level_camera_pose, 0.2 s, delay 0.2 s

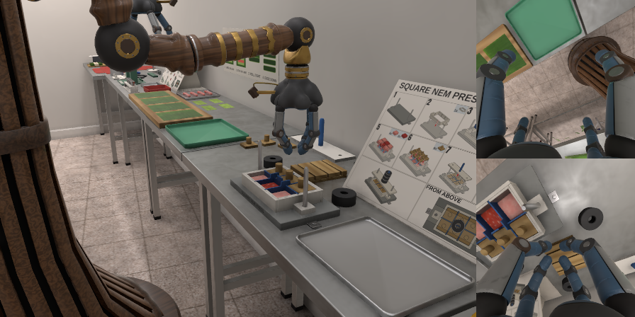R 144 332 1019, 0 100 -1, 77 1 64, 28, tips 0 -24 179, 24 0 179, -1 24 179, -24 -1 179. L -319 99 1430, 0 100 0, 63 0 -77, 195, tips 0 110 179, 110 0 179, 0 -110 179, -110 0 179. Base. Camera 424, -1 34 94, 100 2 0
R536583505500600499577501564028t500500500i500500500m500500500r500500500 L420525607500600500563500423195t500500500i500500500m500500500r500500500 B500500500

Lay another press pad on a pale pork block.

R537585530500600500576500566028i501500500r499500500 L420525608500600500563500423195
